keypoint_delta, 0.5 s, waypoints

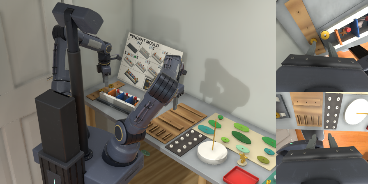R 150 1022 1563, 0 100 0, 78 0 -62, 40. L -190 1152 2003, 0 100 -1, 29 -1 -96, 40. Camera 1236, 0 52 85, 100 0 0

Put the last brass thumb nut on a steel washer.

R500500500 L473532529505500503495499499
